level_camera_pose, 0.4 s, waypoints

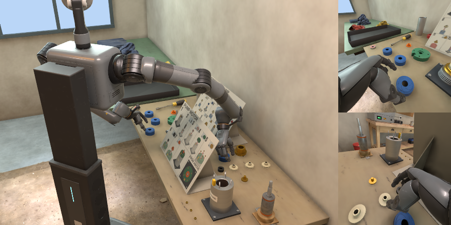R 287 1007 1381, 38 90 -20, -59 8 -80, 24, tips 17 18 124, 26 74 125, 6 44 75, -13 40 67. L -168 1023 1730, 53 85 -5, 2 -7 -100, 48, tips 17 -3 123, 28 -91 125, 6 -44 75, -13 -40 67. Base. Camera 1857, -1 48 88, 100 2 0
R572752595538590480441508420024t500500500i500500500m500500500r500500500 L458756682553585495502493400048t500500500i500500500m500500500r500500500 B500500500

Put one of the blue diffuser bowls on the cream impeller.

R572752595538590480441508420023 L463765681553585494502492400044t500498500i500504500
